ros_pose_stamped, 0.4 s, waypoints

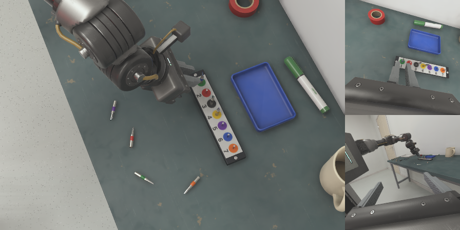R 481 -91 148, -20 98 -7, 98 20 2, 110. L 552 624 60, 44 44 -78, 71 -70 0, 16. Camera 655 186 1012, -10 34 -93, 93 37 3
right_pose: {position: {x: 0.4805, y: -0.0907, z: 0.1477}, orientation: {x: -0.457, y: -0.571, z: -0.436, w: 0.524}}
right_gripper: {position: 0.1100}
left_pose: {position: {x: 0.5522, y: 0.6242, z: 0.0598}, orientation: {x: -0.872, y: -0.363, z: -0.304, w: 0.128}}
left_gripper: {position: 0.0156}

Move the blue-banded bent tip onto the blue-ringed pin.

right_pose: {position: {x: 0.4807, y: -0.0905, z: 0.1476}, orientation: {x: -0.457, y: -0.571, z: -0.436, w: 0.524}}
left_pose: {position: {x: 0.5683, y: 0.6399, z: 0.0309}, orientation: {x: -0.872, y: -0.363, z: -0.304, w: 0.127}}
